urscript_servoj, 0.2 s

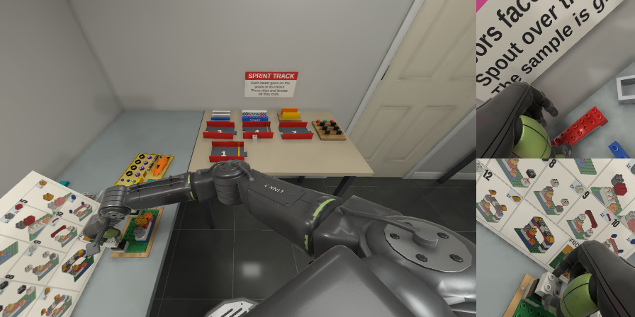R joints 67 -6 -89 62 61 -46 12, 486 200 858, 0 -1 -100, 49 87 -1, 14, tips 16 27 124, 16 67 125, 7 45 62, -11 42 56, -22 42 51. L joints 142 123 -130 64 59 -43 8, 216 814 868, 5 7 -100, -59 -80 -9, 28, tips 15 -17 124, 15 -76 125, 7 -44 74, -10 -41 65, -21 -39 59. Torso joints 467. Base. Camera 93 -36 1439, 62 -36 -70, -50 -87 0
servoj([1.1634, -0.1098, -1.5494, 1.0772, 1.0576, -0.8054, 0.2027]) # right
rq_move(218) # right
set_thumb([0.016, 0.027, 0.124]) # right
set_index([0.016, 0.067, 0.125]) # right
set_middle([0.007, 0.045, 0.062]) # right
set_ring([-0.011, 0.042, 0.056]) # right
set_little([-0.022, 0.042, 0.051]) # right
servoj([2.4712, 2.1484, -2.2643, 1.1197, 1.0320, -0.7502, 0.1354]) # left
rq_move(181) # left
set_thumb([0.015, -0.017, 0.124]) # left
set_index([0.015, -0.076, 0.125]) # left
set_middle([0.007, -0.044, 0.074]) # left
set_ring([-0.010, -0.041, 0.065]) # left
set_little([-0.021, -0.039, 0.059]) # left
set_torso([0.467])
set_base([0.000, 0.000, 0.0000])

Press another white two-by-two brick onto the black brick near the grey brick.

servoj([1.1634, -0.1093, -1.5492, 1.0784, 1.0578, -0.8059, 0.2030]) # right
rq_move(255) # right
set_thumb([0.019, 0.063, 0.108]) # right
set_index([0.022, 0.031, 0.108]) # right
set_ring([-0.011, 0.043, 0.056]) # right
set_little([-0.021, 0.041, 0.052]) # right
servoj([2.5356, 2.1605, -2.3579, 1.0515, 1.0428, -0.6754, 0.1060]) # left
rq_move(183) # left
set_ring([-0.010, -0.041, 0.066]) # left
set_base([0.000, 0.000, -0.0001])
